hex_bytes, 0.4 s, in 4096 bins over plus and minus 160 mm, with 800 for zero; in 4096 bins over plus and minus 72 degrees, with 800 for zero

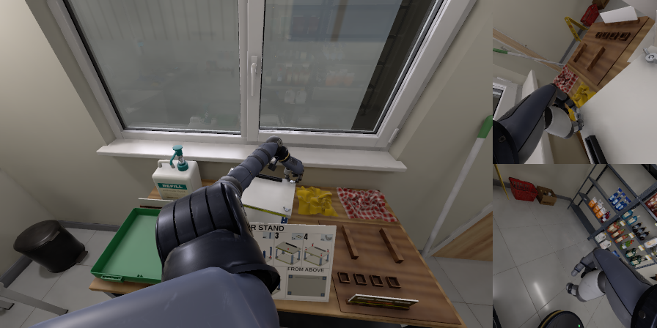R 544 490 -20, 0 100 -1, 43 -1 -90, 7, tips 15 31 125, 16 62 125, 6 44 75, -9 41 66, -21 39 59. L 220 616 637, 6 98 18, -94 0 33, 7, tips 15 -31 124, 15 -62 125, 6 -44 74, -10 -40 66, -21 -39 59. Base. Head 72 39. Camera 830, 0 63 78, 100 0 0

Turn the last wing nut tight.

800800800800800800EDD8008008008008008008008008008008008008008008007E37F579174384E383F28800800800800800800800800800800800800800800800800800800800800
